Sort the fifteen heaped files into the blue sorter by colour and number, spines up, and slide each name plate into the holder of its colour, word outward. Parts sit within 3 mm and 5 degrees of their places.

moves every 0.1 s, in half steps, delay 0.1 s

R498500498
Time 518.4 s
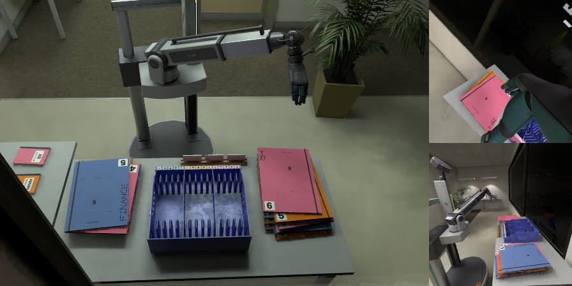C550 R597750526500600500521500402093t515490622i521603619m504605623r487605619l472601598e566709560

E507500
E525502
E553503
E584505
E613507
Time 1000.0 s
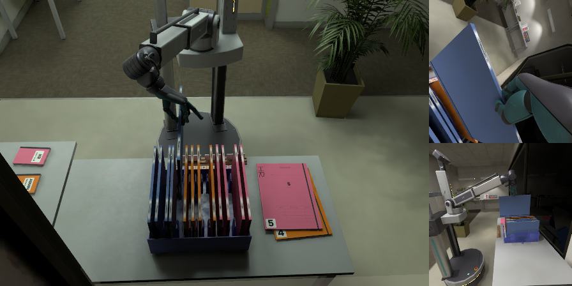C550 R472718445505591459596506526003t519551616i521572624m502566625r484628606l473576607e449676478

B535485500
B523490500
hold
hold
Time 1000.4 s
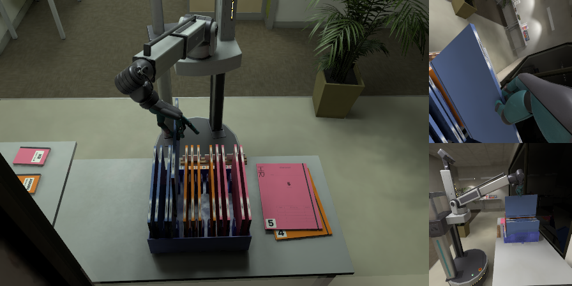C550 R469719434505591460596506526003t519551616i521572624m502566625r484628606l473576607e447676467

hold
hold
hold
hold
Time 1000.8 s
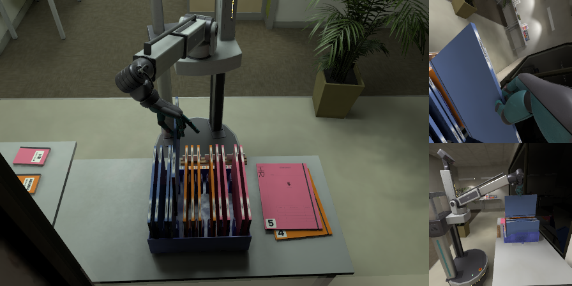C550 R470718435505591459596506526003t519551616i521572624m502566625r484628606l473576607e447676467

hold
hold
hold
hold
hold
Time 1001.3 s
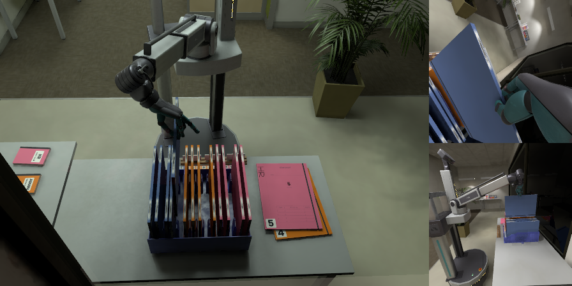C550 R470718435505591459596506526003t519551616i521572624m502566625r484628606l473576607e447676467

R500498502498500498500
R502498504
hold
R500504502500498498500
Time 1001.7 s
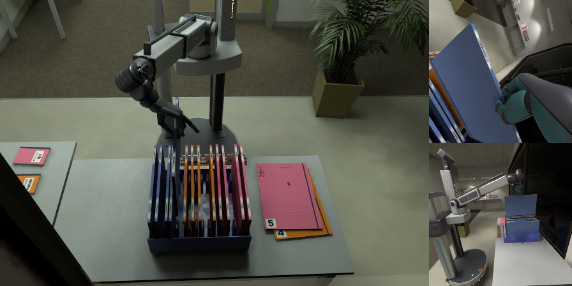C550 R470718435506591459596506526003t519551616i521572624m502566625r484628606l473576607e447676468

R500534502
R500570502
R500594500
R500602502
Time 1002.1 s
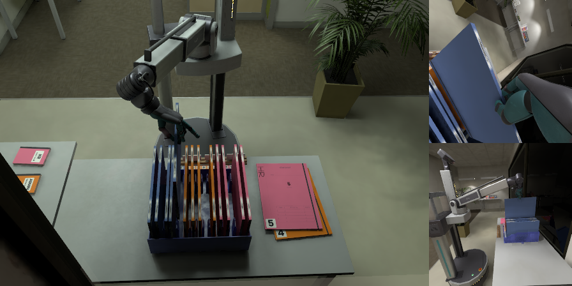C550 R470731436507591459596505527003t519551616i521572624m502566625r484628606l473576607e447688469

R500602502
R500600502
R500582502
R500564500
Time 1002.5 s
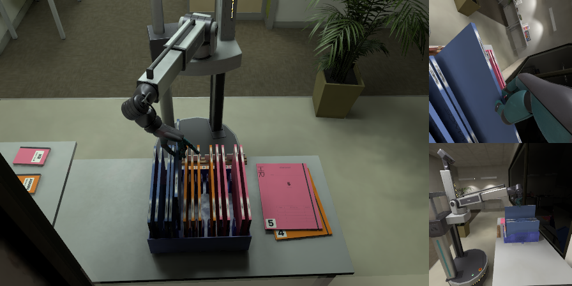C550 R470751436507591459596505527003t519551616i521572624m502566625r484628606l473576607e447706470

R501550492
R499544484
R499544484
R501548488
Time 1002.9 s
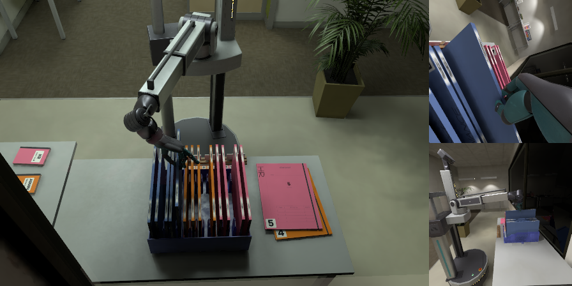C550 R470762434507591459596505527003t519551616i521572624m502566625r484628606l473576607e447715467

R501556494
R500564502
R499562506
R501550508
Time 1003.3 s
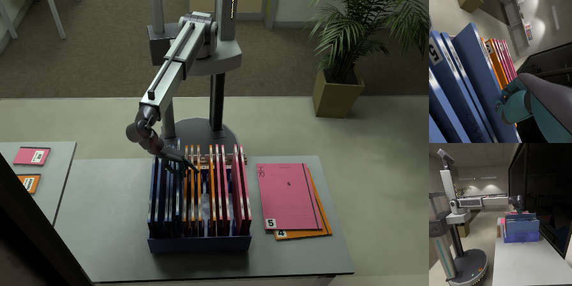C550 R470775433507591459596505527003t519551616i521572624m502566625r484628606l473576607e447727467

R499532506
R500518502
hold
hold
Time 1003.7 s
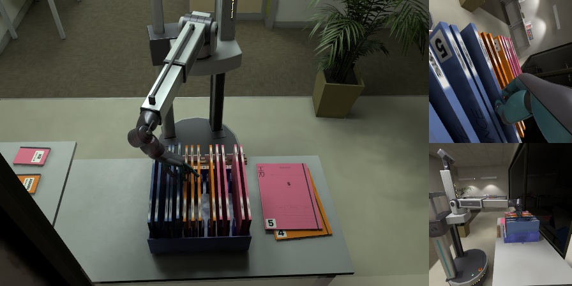C550 R470781434507591459596505527003t519551616i521572624m502566625r484628606l473576607e447731468

hold
Rt500503500i500503500m500507500r499508492
Rt500505500i500505500m501508499
Rt500507500i500507500m501508499r499509491
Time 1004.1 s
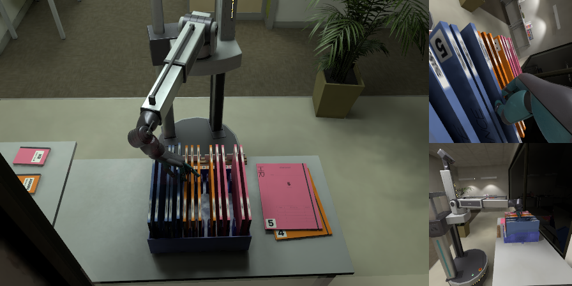C550 R470780434507591459596505527007t519551617i521575624m503571625r483634601l473576607e447731468

Rt500508498i500505500r499508492
R500502500t500502498i500503499m500499500
Rt500498500i500496500m499497501
Rt500494500i500492500m499496501
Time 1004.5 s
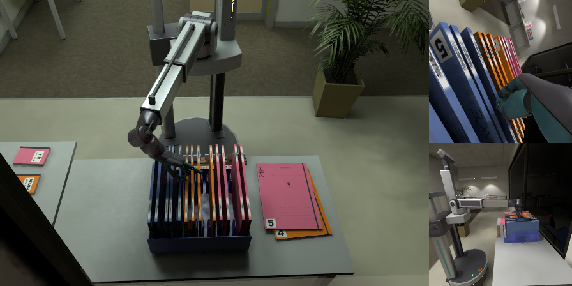C550 R470780434507591459596505527004t519556615i521578624m503573625r482641593l473576607e447731468

Ri500494500m500498500
Ri500498500
Rt500500498
Rt500501500i500501500
Ri500502500
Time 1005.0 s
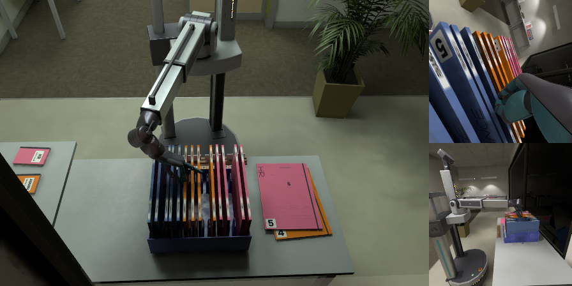C550 R470780434507591459596505527005t519552615i521573624m503571625r482642593l473576607e447731468

Ri500506500m501501499
hold
hold
R500500498i500502499
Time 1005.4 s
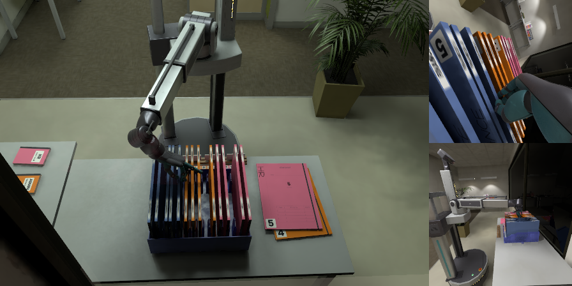C550 R470780434507591459596505527008t519553616i521579624m504572624r482642593l473576607e447731468

hold
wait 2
R502468500t496481506i500506499m500493499r505466525l500496500
R510436499i500503499m500492499r505457527l500493500
R536430497498500498500i500498499m500492499r504458521l500490500
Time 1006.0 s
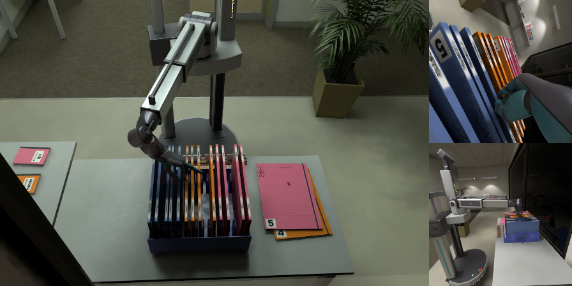C550 R470776434507591459596505527015t517545619i521582624m504569624r485627607l473574608e447725468

R567446494496500496500i500492500m500495500r501475506l500494500
R599470493494498495500i500490500m500497500r500486501l500494500
R619492493493498493500i500489500r500489500
R629502492493496491500i500489500r500489500
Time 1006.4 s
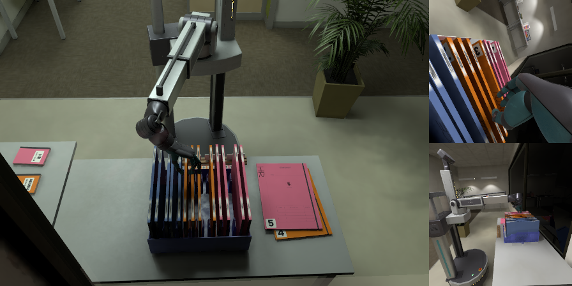C550 R486767433509589456596504527019t515534622i521574623m504562623r487591620l472565608e462720468

R631504492493496491500i500489499r500489500
R629504491493496491500t501506498i499497499m500497499r500489500
R629502493493498491500t500499500i500498500m500499500r501500500
R629502491493498491500t500499500r501500500
